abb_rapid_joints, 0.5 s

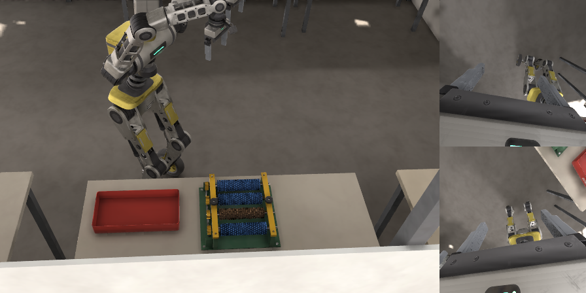R joints 152 -4 -128 58 -20 100 -135, 403 10 1286, 0 0 -100, 0 -100 0, 110. L joints 15 133 8 107 138 -98 18, 290 364 1221, 0 0 -100, 0 -100 0, 110. Torso joints 416. Base. Camera 1135 -1247 2346, -32 58 -75, 86 52 3
T_ROB_R: MoveAbsJ [151.6,-4.2,-128.2,57.6,-19.9,100.2,-134.6], vmax, fine, tool0;
T_ROB_R: g_MoveTo 110.0;
T_ROB_L: MoveAbsJ [14.9,133.1,7.8,107.0,137.8,-98.1,17.8], vmax, fine, tool0;
T_ROB_L: g_MoveTo 110.0;
Set_torso [416.5];
Set_base [0.0,0.0,0.0];

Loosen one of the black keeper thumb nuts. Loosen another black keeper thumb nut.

T_ROB_R: MoveAbsJ [151.6,-4.2,-128.2,57.6,-19.9,100.3,-134.6], vmax, fine, tool0;
Set_base [149.3,3.8,3.1];
